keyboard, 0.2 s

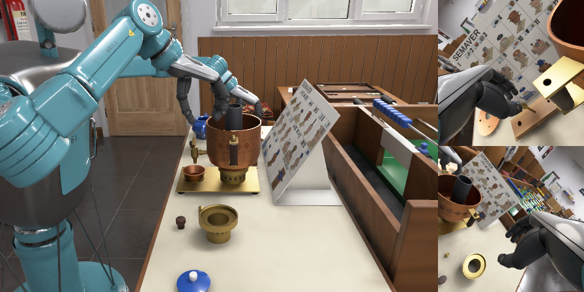R -35 223 679, 8 100 3, 95 -8 31, 37, tips 15 21 124, 24 73 125, 7 73 125. L 99 397 1116, 7 100 0, -100 7 4, 20, tips 15 -29 125, 24 -64 126, 6 -64 125. Base. Camera 529, 0 40 92, 100 1 0

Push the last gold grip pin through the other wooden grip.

L> d1 f2 x1
